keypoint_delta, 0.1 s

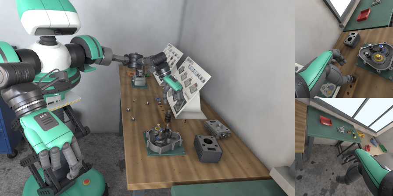R -165 351 345, 0 100 1, 86 1 -52, 58, tips 15 10 125, 24 83 125, 6 84 126, -10 40 66, -22 39 59. L 158 427 862, -1 100 0, -88 -1 48, 41, tips 15 -18 124, 24 -75 125, 6 -74 125, -10 -40 65, -21 -39 59. Base. Camera 574, 4 43 90, 100 -10 0

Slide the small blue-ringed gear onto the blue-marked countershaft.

R500499500497501502504501497t500500500i500500500m500500500r500500500l500500500 L520489553504501498496501502t500500500i500500500m500500500r500500500l499500500 B500500500
